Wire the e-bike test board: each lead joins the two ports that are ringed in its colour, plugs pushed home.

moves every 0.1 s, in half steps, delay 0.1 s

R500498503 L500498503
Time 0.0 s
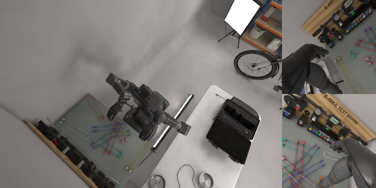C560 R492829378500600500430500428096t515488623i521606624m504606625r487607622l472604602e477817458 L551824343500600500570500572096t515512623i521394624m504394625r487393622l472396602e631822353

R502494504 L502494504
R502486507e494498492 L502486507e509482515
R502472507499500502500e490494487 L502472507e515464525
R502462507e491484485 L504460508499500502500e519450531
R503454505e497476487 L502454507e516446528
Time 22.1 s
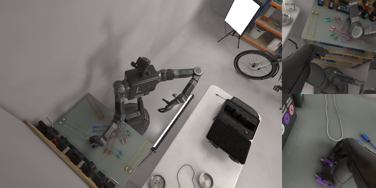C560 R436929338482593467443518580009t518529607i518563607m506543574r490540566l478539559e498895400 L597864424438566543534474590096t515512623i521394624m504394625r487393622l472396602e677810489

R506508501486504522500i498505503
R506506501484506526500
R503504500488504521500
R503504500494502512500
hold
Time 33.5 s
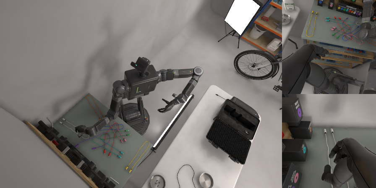C560 R400905358455583468446503584010t518529606i517565608m506544574r490540566l479539560e480898408 L597864423439566543534473590096t515512623i521394624m504394625r487393622l472396602e677810489

R422498570495556496500e465466454
R423506567493556497500e460460455
R422514566493556497500
R422516563492556499500
R429522558493554500500
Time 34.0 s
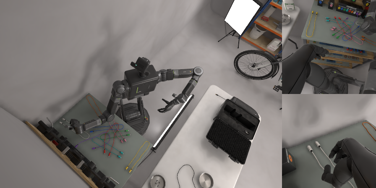C560 R380906376446584488493510599010t518529606i517565608m506544574r490540566l479539560e469889398 L597864423439566543534473590096t515512623i521394624m504394625r487393622l472396602e677810489

R435526551493548500500
R449532539496540501500
R462532529496532501500
R478532518497522500500
R490524510
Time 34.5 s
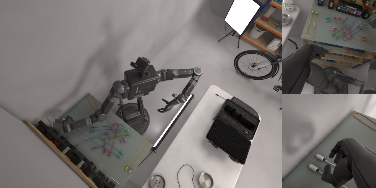C560 R364914389445583506532515594010t518529606i517565608m506544574r490540566l479539560e452878395 L597864423439566543534473590096t515512623i521394624m504394625r487393622l472396602e677810489

R500514503
R503504500498500501500
hold
R502496499500500500500
hold
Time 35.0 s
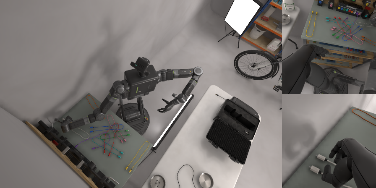C560 R363918390445583507537516592010t518529606i517565608m506544574r490540566l479539560e450877396 L597864423439566543534473590096t515512623i521394624m504394625r487393622l472396602e677810489

hold
R494506512
R486514522
R481524528500502500500
R481532528
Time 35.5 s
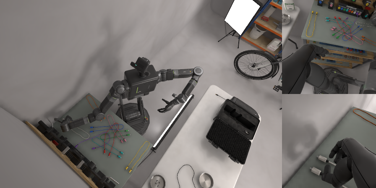C560 R361919392446584507536516592010t518529606i517565608m506544574r490540566l479539560e449876397 L597864423439566543534473590096t515512623i521394624m504394625r487393622l472396602e677810488

R485534523
R492532513
R499524506
R501516502
R503508500
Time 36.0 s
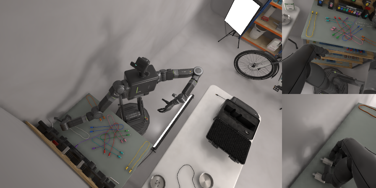C560 R357927397446584508537516591010t518529606i517565608m506544574r490540566l479539560e445876401 L597864423439566543534473590096t515512623i521394624m504394625r487393622l472396602e677810489

hold
hold
R502500499502500499500t499500500
hold
hold
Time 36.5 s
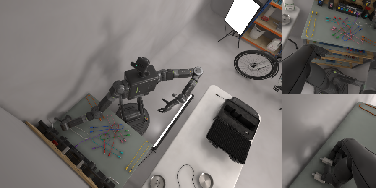C560 R358928397446584508537516591010t518529606i517565608m506544574r490540566l479539560e445876401 L597864423439566543534473590096t515512623i521394624m504394625r487393622l472396602e677810489

hold
Rt500505500i501495500
hold
Ri501495500
Rt499502500i500495500
Rt499496500i500497500
Rt501509494i502489493m500500499r500501499l500500499
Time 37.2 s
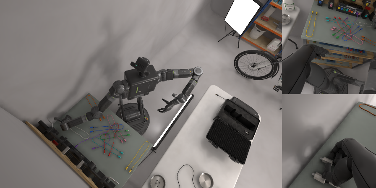C560 R358929397446584508537515591003t518534607i518560608m506544574r490540566l479539560e444876401 L597864423439566543534473590096t515512623i521394624m504394625r487393622l472396602e677810488

Rt503521486i505480484m500500497r500500497l500500497
Rt505530478i507475477l501500497
Rt504526483i506477481m500500497r500500497
Rt503524484i505477483m500500497r500500497l501501498
Rt503521487i505479486m500500497l501501498
